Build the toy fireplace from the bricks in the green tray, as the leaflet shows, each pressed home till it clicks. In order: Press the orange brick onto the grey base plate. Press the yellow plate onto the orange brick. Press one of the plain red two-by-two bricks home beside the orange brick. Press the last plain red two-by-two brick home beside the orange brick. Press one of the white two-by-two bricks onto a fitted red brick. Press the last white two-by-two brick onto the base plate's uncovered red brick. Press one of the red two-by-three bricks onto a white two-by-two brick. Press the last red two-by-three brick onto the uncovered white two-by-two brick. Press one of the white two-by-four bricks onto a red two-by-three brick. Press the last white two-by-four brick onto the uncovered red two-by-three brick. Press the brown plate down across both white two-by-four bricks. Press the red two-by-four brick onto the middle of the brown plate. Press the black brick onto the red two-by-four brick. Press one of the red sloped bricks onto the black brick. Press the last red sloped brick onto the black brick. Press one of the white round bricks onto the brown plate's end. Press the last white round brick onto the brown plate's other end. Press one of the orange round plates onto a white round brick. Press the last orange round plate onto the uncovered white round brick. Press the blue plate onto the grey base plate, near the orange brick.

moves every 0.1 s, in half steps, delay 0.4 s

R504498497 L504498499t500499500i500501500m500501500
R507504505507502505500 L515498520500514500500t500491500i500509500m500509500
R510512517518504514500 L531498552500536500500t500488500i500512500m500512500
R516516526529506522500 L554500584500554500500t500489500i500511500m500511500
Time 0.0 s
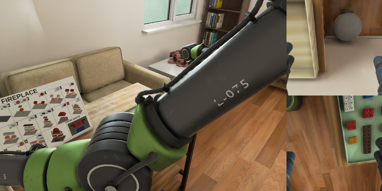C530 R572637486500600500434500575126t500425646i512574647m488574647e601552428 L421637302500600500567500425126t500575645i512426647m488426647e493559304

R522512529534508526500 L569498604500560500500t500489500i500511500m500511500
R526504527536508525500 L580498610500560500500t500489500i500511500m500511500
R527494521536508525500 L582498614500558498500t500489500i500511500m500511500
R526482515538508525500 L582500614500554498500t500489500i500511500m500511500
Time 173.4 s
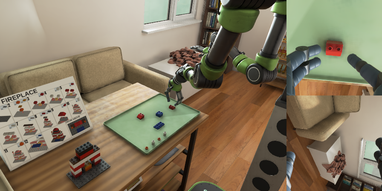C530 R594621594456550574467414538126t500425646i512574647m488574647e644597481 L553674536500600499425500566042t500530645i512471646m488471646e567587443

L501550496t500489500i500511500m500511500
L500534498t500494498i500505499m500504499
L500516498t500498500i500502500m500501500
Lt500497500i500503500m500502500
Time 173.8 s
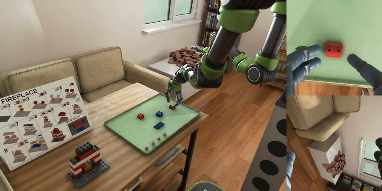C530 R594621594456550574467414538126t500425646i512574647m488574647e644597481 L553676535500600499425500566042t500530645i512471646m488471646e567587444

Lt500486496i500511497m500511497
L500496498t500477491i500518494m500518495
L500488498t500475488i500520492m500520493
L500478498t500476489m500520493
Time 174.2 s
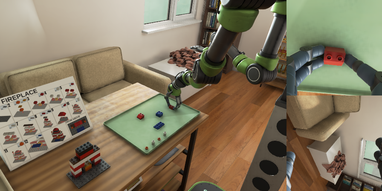C530 R594621594456550574467414538126t500425646i512574647m488574647e644597481 L553682535500600499425500566031t500524645i512476646m488476646e567585448

L502462498t500477490i500521493
L501452496m500521493
L501458496
hold
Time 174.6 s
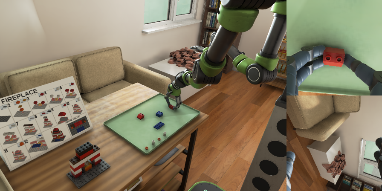C530 R594621594456550574467414538126t500425646i512574647m488574647e644597481 L553682535500600499425500566025t500520644i512478646m488477646e567585448

hold
hold
hold
hold
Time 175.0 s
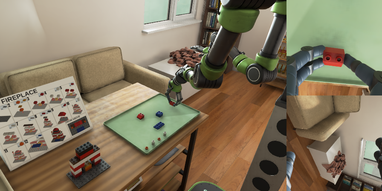C530 R594621594456550574467414538126t500425646i512574647m488574647e644597481 L553675535500600499425500566025t500520644i512478646m488477646e567587443

L479492477498472498500
L457486451496442499500
L440482433494418499500
L437482426496408499500
L435480424498402498500
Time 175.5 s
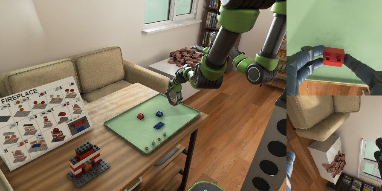C530 R594621594456550574467414538126t500425646i512574647m488574647e644597481 L553674535500600499425500566025t500520644i512478646m488477646e567588443

L437480424500396498500
L437480422504392499500
L437480422506390499500
L437480422510388499500
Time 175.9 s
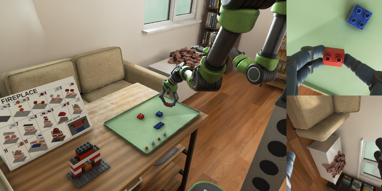C530 R594621594456550574467414538126t500425646i512574647m488574647e644597481 L543672525502600497403503525025t500520644i512478646m488477646e565589440

L437480422512386498500
L437482422516386498500
L437482422518388498500
L437482422522390497500
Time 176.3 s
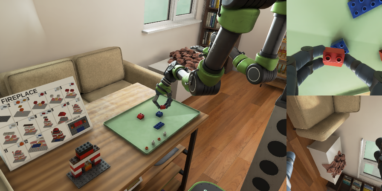C530 R594621594456550574467414538126t500425646i512574647m488574647e644597481 L532668512504600503407505463025t500520644i512478646m488477646e562591435

L439482422526390496500
L439482423528390496500t500478491i500521492
L439482423530390496500
L439480425530390496500
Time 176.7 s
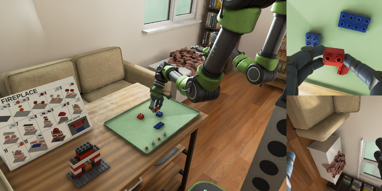C530 R594621594456550574467414538126t500425646i512574647m488574647e644597481 L521665499500599515451513414025t500520644i512478646m488477646e559593427

L439480425528390496500
L439480425524390495500
L441482425519388491500
L441482425516388488500
